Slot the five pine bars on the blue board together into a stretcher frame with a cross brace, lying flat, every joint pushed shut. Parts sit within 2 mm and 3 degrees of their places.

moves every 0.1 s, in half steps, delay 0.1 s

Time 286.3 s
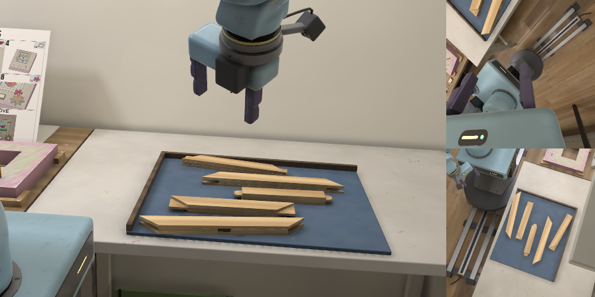C519 R512547414504590543578524442072e442454395

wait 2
R500502500500498500500
R501502502499496498500
R502504504498494496500
R502506504497490495500
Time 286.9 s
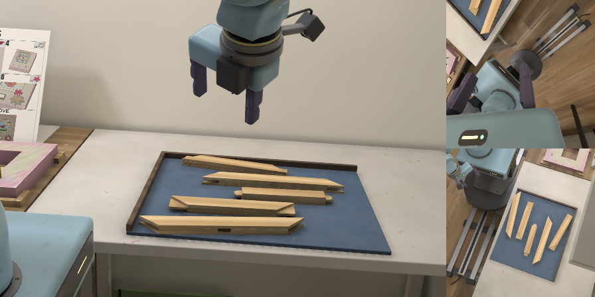C519 R512547414504590542579523443072e442455395

R503508505497488495500
R505508506498486492500
R505510506497484490500
R503512507496480491500
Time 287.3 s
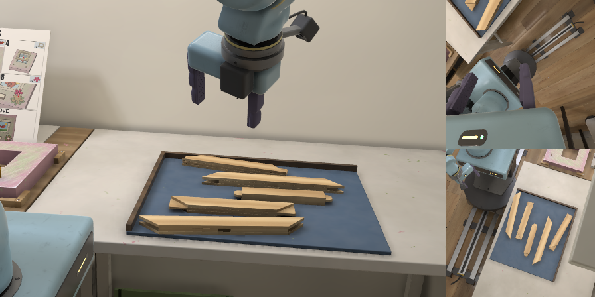C519 R513549415505591541585518451072e443455395

R504512509496478491500
R507514510497476488500
R508516512496472487500
R506518513493470486500e513504514
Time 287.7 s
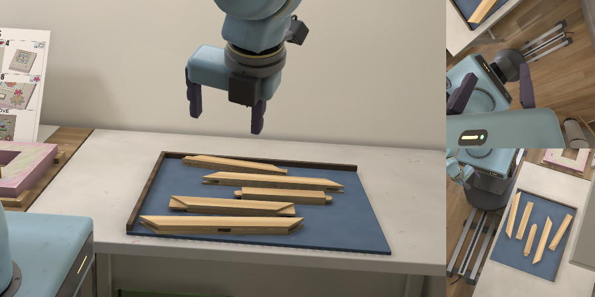C519 R514552417505592540594509467072e446455396

R506518513492468484500e512504516
R507520514492466484500e513504514
R509522514492466484500e517504512
R508522516491462482500e515504513
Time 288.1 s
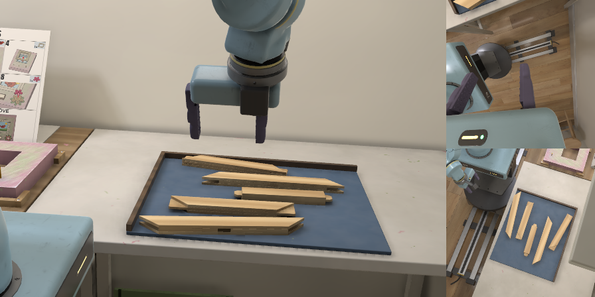C519 R516557420507593536600496491072e449456398

R506522517491458482500e515504513
R506524517490456483500e517506516
R507526519489456481500e516506519
R506526522489454481500e516506519
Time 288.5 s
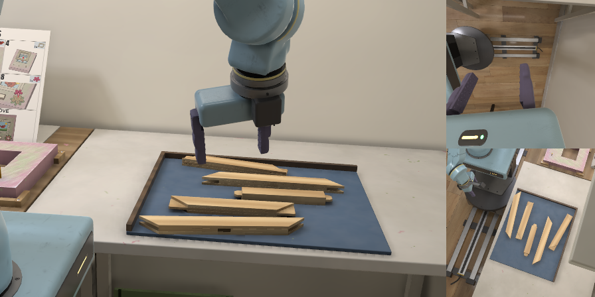C519 R517562424508594532596483524072e453457401

R505526520489452481500e516506519
R505526520488450479500e515506522
R503526521485448478500e514508524
R504526522483446479500e513508527
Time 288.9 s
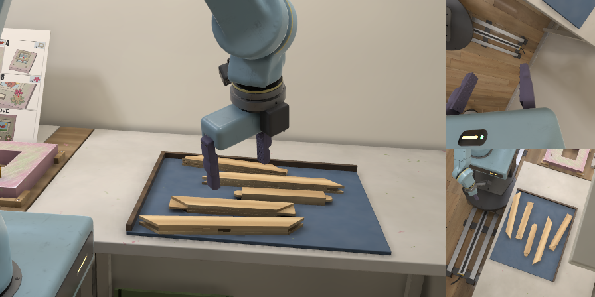C519 R518568429512596527576474559072e456459406

R506528522483444479500e513510527
R504528522484444481500e514510529
R501526521482444480500e510510531
R501526521480442481500e508510531
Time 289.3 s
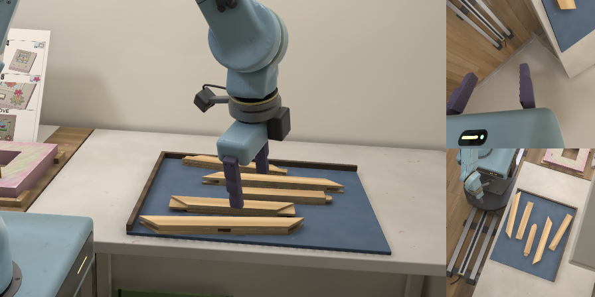C519 R519574434516596521539474588072e459461412

R501526521480440481500e509512533
R502526523480440481500e507512534
R500524522477440480500e506512535
R500524522475438481500e503512539
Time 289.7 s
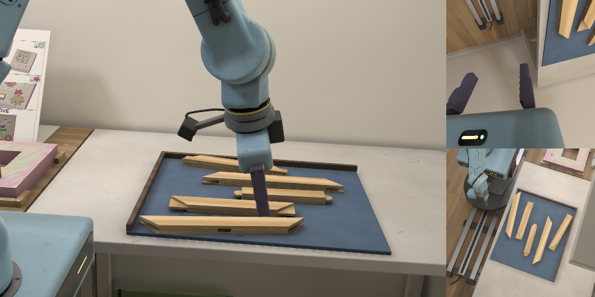C519 R520579438522596515492487599072e461463419

R500524522476440483500e502512537
R499522521474440483500e500514538
R499520521473438482500e497512539
R498520523473438482500e497514539
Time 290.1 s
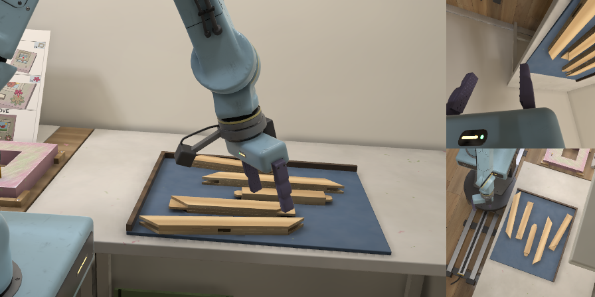C519 R520584443529595509447509584072e462466427

R497518521473440484500
R497516521470440483500
R497516521470440483500
R497514521471442485500
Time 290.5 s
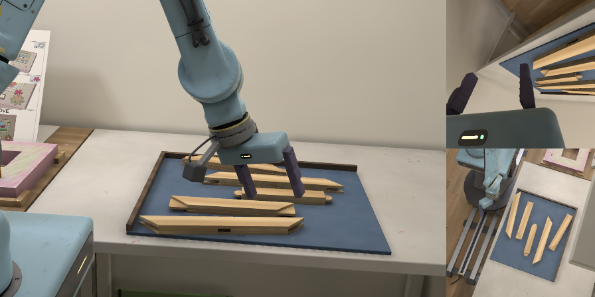C519 R519588448538592504418532547072e461469436

R496512520469444486500e489514536
R496510520468444484500e488514535
R496512520465442483500e486516536
R494510520466444485500e483516535
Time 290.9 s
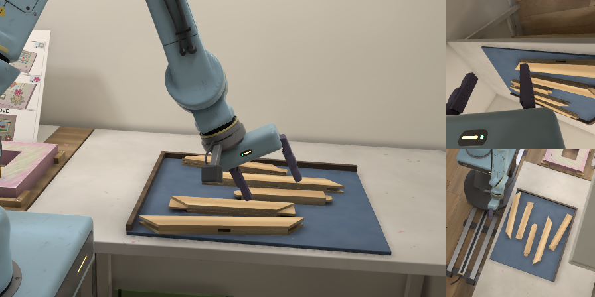C519 R518591452547588501412547499072e458472444

R495506518467448487500e482514531
R496504520469452486500e481514529
R494504520469454486500e481514529
R493504519467454487500e481514529
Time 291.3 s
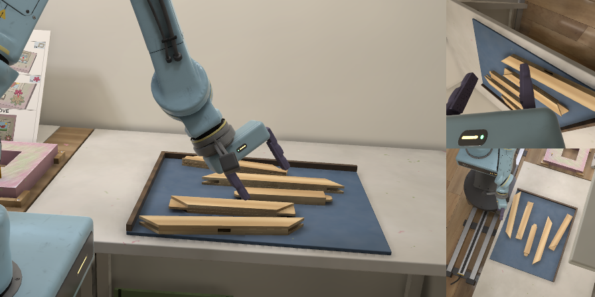C519 R517592457556583500426550454072e454475451

R494502516470456488500e482514527
R494502516470460488500e481514525
R494502516470462488500e482512522
R495500518472464489500e482512522
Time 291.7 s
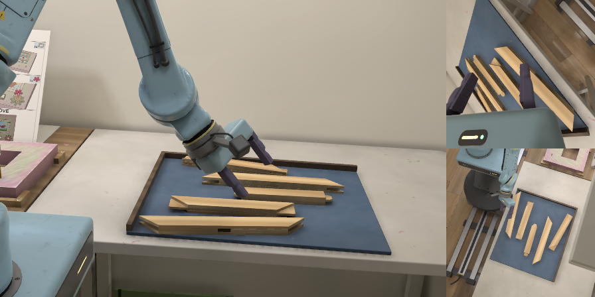C519 R516593460563577501451541423072e450478457

R494500516474466488500e481512520
R493498514474470488500e482510518
R493498514475472490500e484510517
R495498513478474491500e484510517
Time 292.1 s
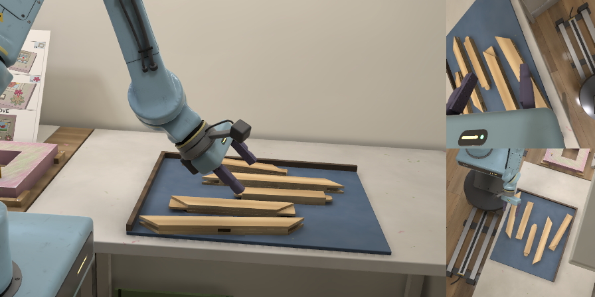C519 R515592464569572502476526407072e446481461

R495500513480476490500e485510514
R494498512480478492500
R495498509483480493500
R497498508486484493500e491504509
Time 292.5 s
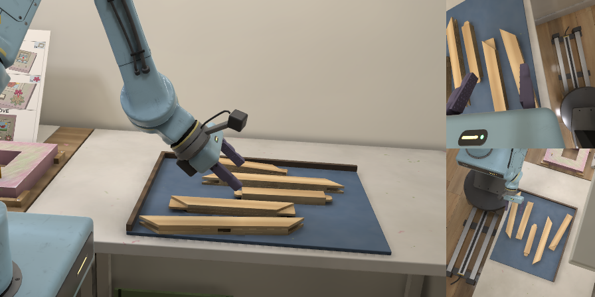C519 R514592467573568505495512401072e442483464

R497498508487486495500
R496498506489488496500
R495500504491490495500
R497500504494494496500e497502504
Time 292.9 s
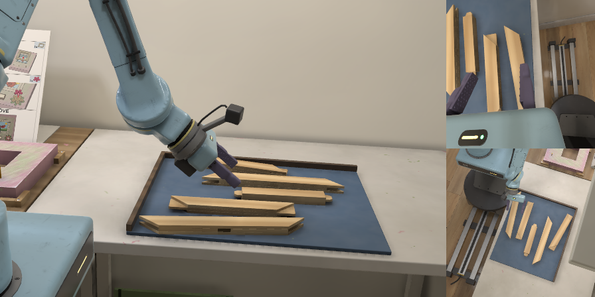C519 R513592468575565506506503400072e440484466

R499500503496496497500
hold
hold
hold
R500524500500500500487
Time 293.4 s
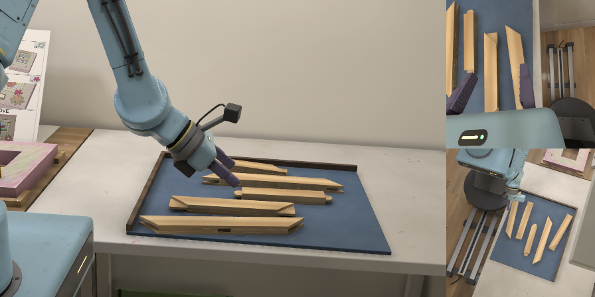C519 R513592468576564507508500400072e439484467

R500548500498500501475
R501558502
R500550500
R500530500
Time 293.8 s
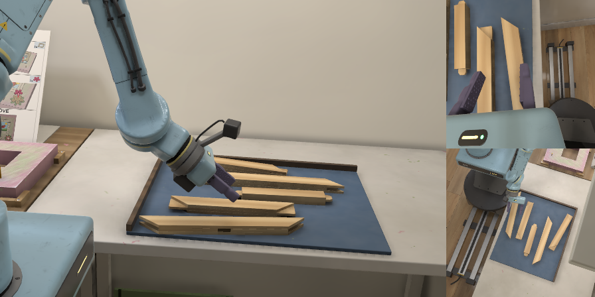C519 R513600469576565506508499400052e443491472

R500510500
hold
hold
R502518499
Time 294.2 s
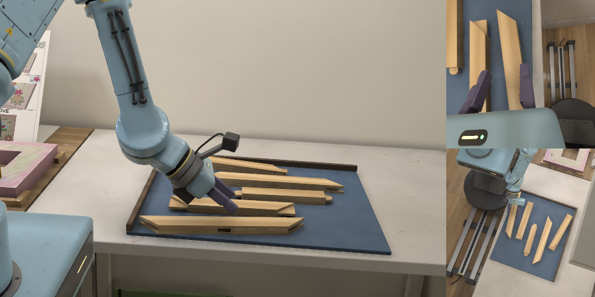C519 R513604468576565506508500400047e444495475

R503538496498500501500
R506542499
R507534501e523528511
R506526504e521522508
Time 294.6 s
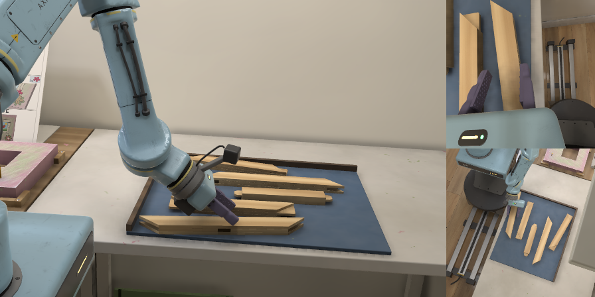C519 R513610468576565505508499400047e447501478

R505518506e511516508
R503510505e503510505
Re501504502
hold
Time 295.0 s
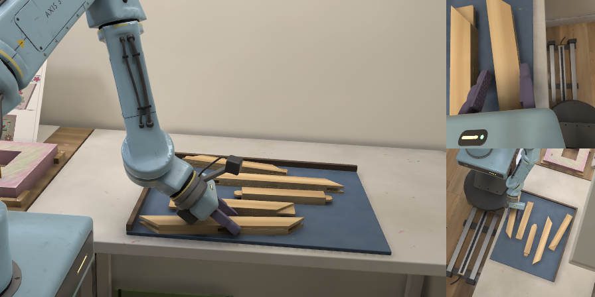C519 R514615469576565505508499400047e450505480

R500498500500500500460
R500500500500500500460
R500500500500500500460
R500500500500500500464
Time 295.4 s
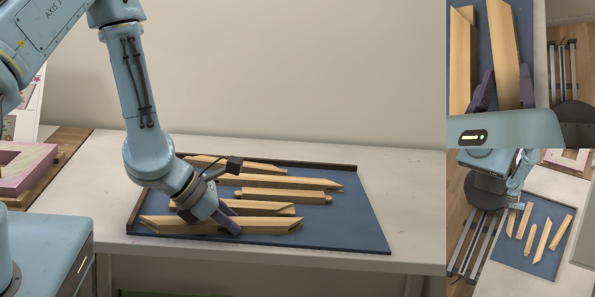C519 R515615469576565506508499400036e450505480

hold
hold
R498468501500498500500
R496440506500494500500
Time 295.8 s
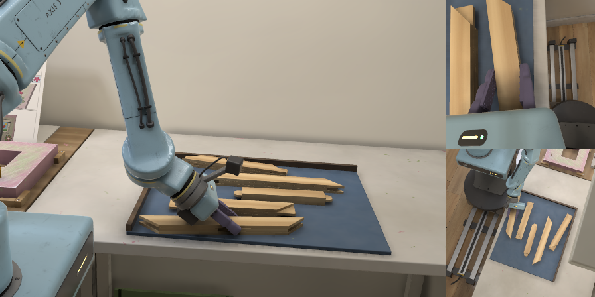C519 R515615469576565506508499400036e450505480

R487452519501484502500
R481480538500470500500
R476494547500464500500
R472498549500464500500
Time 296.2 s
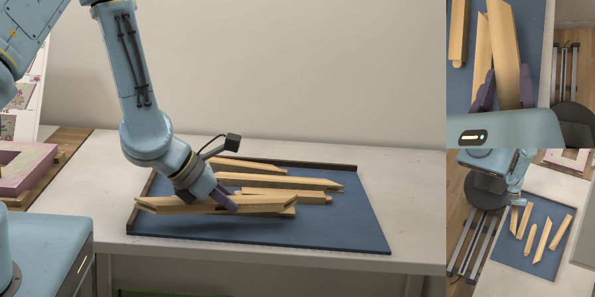C519 R512606474574565515521499402036e447495474

R474500548500464500500
R474500548501462502500
R473500546503462501500
R473500546502464499500
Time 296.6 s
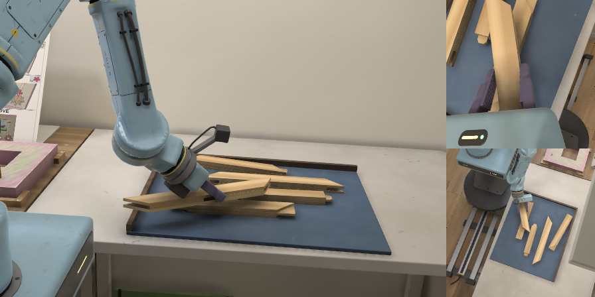C519 R506605484567566535548499412036e448493472

R471500547500464500500e517494490
R473500546501462502500
R474498543501462502500
R471500545500464500500
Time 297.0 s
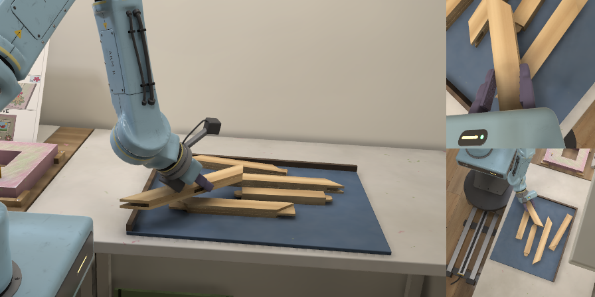C519 R500606495554565553570500429036e452493470

R471500545500464500500
R471500545500464500500
R472498544500462500500
R472498544501462502500
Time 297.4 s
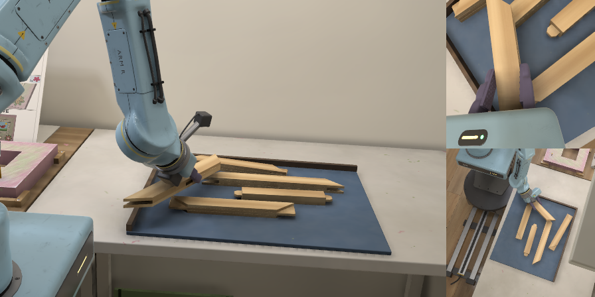C519 R493606505537566566587500451036e454492469

R470500543501464502500
R471502541500466500500
R476510534500470500500
R483520524501478502500
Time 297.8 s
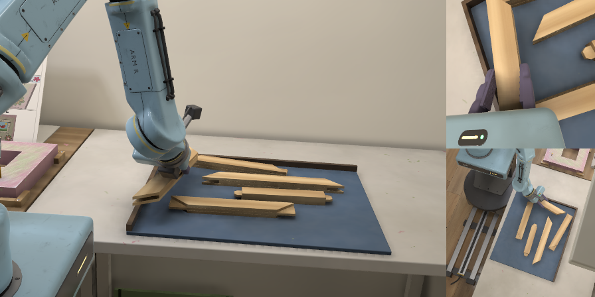C519 R487606514518565574597500477036e457493469

R491516513
R497504504500496500500
hold
R502500499
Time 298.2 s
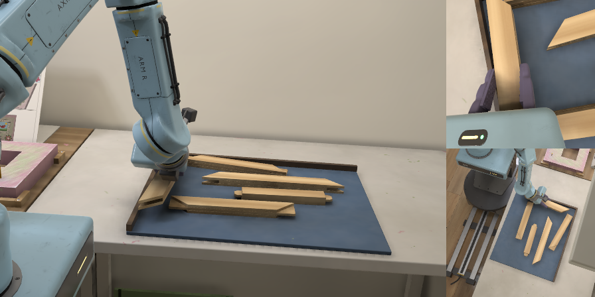C519 R484608517509565575599501487036e459496470

hold
hold
R500516500500502500500
R497532499
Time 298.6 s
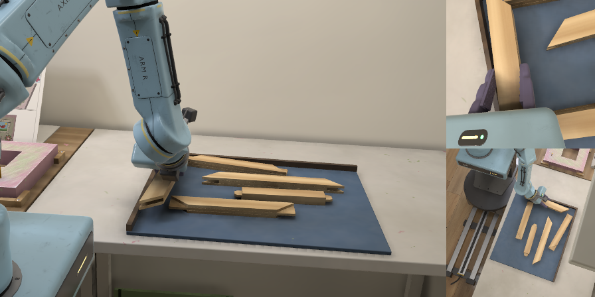C519 R485609517510565575599501487036e459496470

R497532499
R499522498500500500510
R500512500500500500504
R500504500501500502500
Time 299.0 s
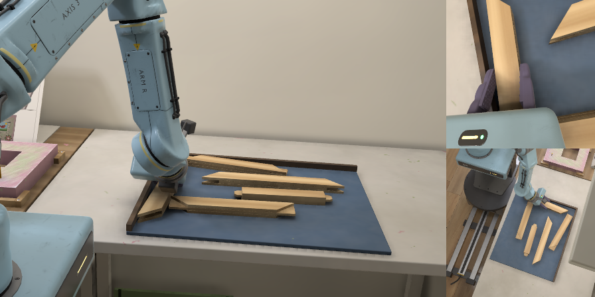C519 R484615517510565575599501486041e460501474

R498498501502500513500
R502496499503500525500
R504496498504500531500
R502494499504498531500
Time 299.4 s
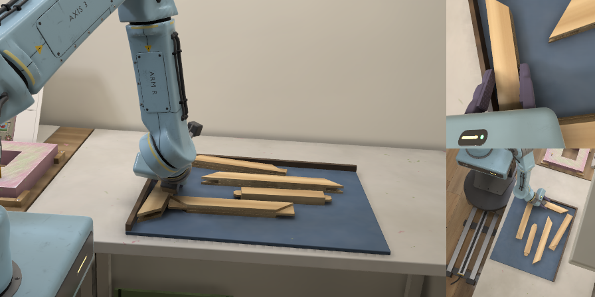C519 R485615517502565576598513486040e465501471

R496496500502496523500
R487498502502492514500
R479500503501490506500
R479500503501490502500
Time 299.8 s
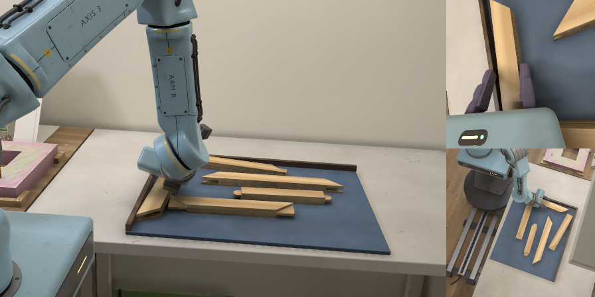C519 R483614517489563577595529490040e473502466

R486500502500492500500
hold
hold
R504500500
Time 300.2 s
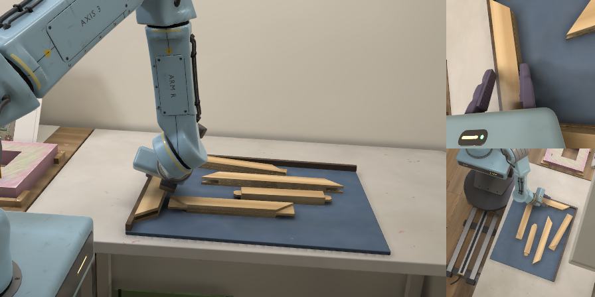C519 R480614518486563577596529495040e473502467

R506494499
R507470497500502500500
R512446497499504498500
R538448515495514498500
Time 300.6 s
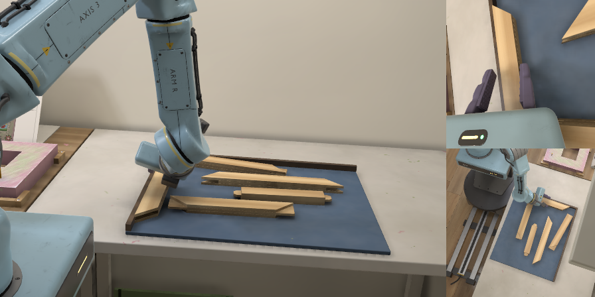C519 R482609517486563577596528494040e473499465

R568466536490524498500
R582482547488530497500
R584488546487534495500
R582490543487534495500
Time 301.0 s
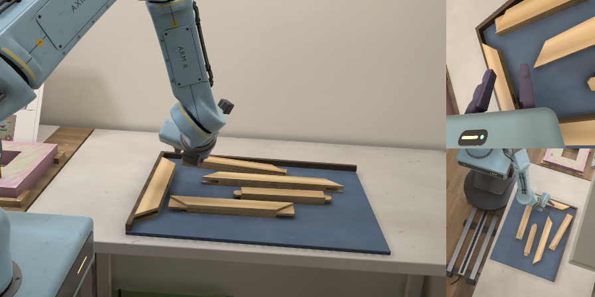C519 R497603525502569573593525474040e469494463

R578490538489534496500
R575492531490534498500
R569494524490534498500
R563496516491536495500
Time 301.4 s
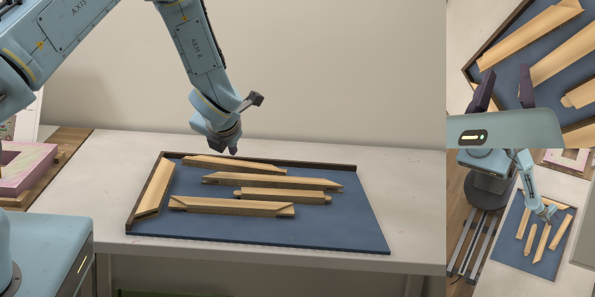C519 R514601533521574563584520449040e469496465

R558498510493536495500
R549500501496536495500
R544502490496536495503
R534502484495534494500
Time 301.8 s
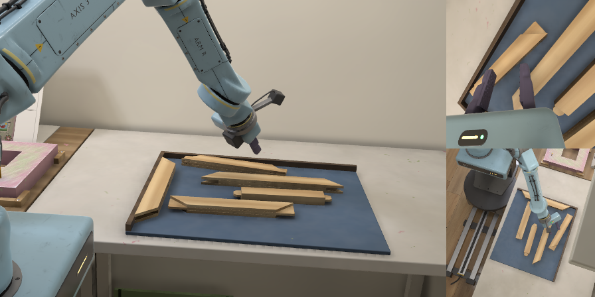C519 R526601534539576552567515427040e467500469

R531504476497534493500
R525506468498536492500
R519506462497536490500
R512508455497534488500
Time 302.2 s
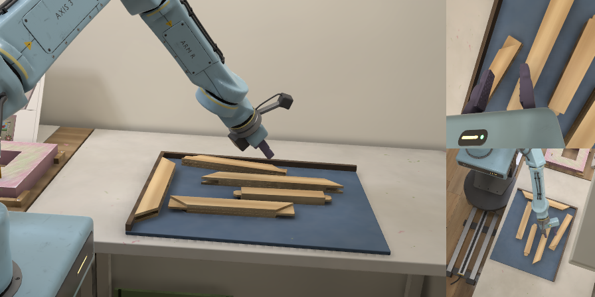C519 R532601528555575537546510412043e457504477

R509508449497534488500
R506510444497534488500
R504512438496534487500
R500512436494534487500
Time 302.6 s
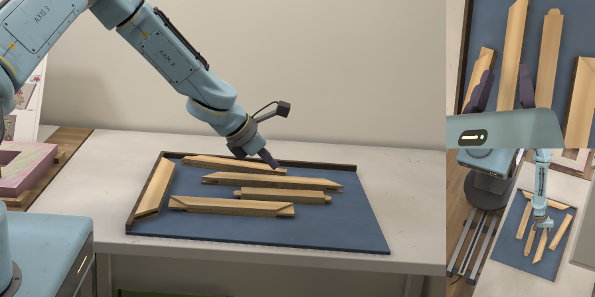C519 R535603516568570519523504403043e443511485

R498512436494532487500
R504522449495524489500
R511532468497516493500
R509526482
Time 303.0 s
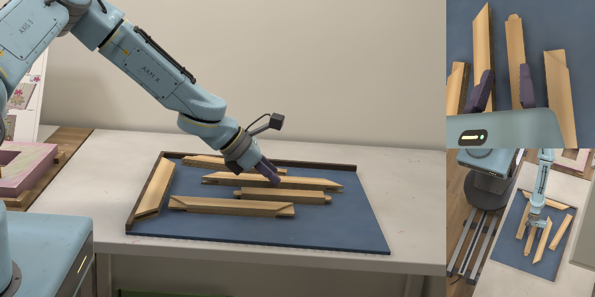C519 R535607505576565502502500400043e433522491

R504508494499502498500
hold
hold
R510514502
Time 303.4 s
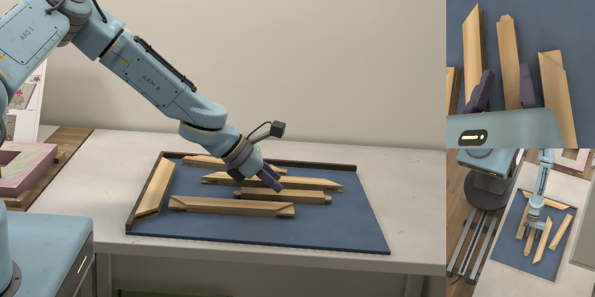C519 R536609503577564500500500400043e432526492

R519528502
R518530505
R509522505499502498500
R504510505
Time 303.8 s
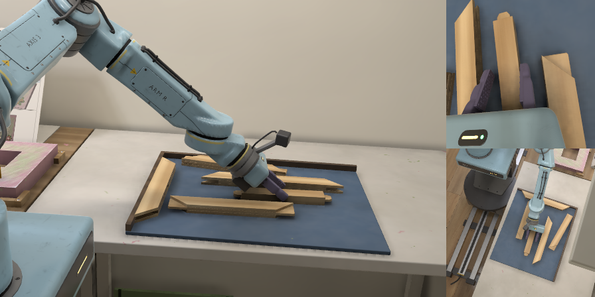C519 R539614504577564500500499400043e435530493

R501504502500500500500
hold
R500500500500500500460
R500500500500500500460
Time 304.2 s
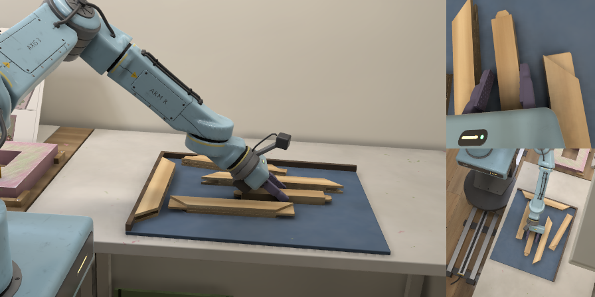C519 R540615504577563499499499400042e436532493

R500500500500500500461
hold
hold
hold
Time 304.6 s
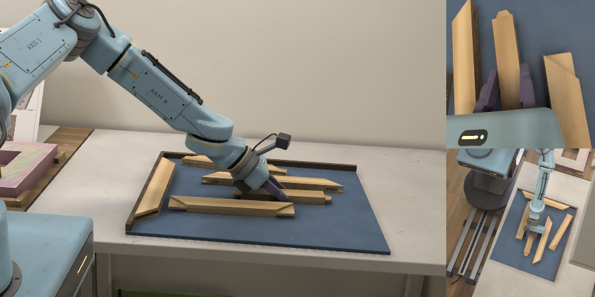C519 R540615504577563499499499400031e436533493

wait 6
R481486502e489478496
R457476503
R427478506500504500500
R414492506500506500500
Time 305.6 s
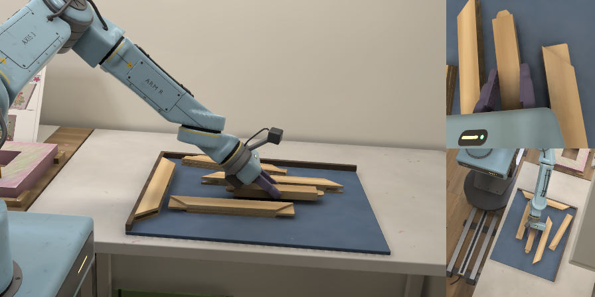C519 R533612505577563499499499400031e432529493

R410500506500506500500
R411500505
R427504504498504501500
R446508504
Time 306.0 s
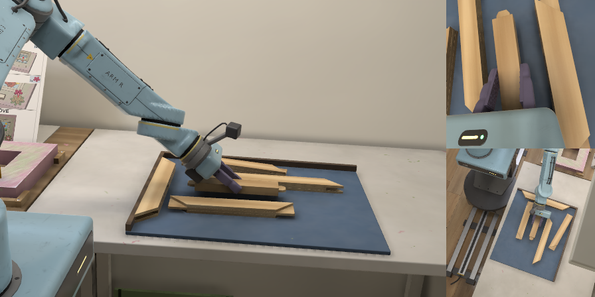C519 R514611506577563496496499400031e416526492

R472506502500502500500
hold
hold
hold
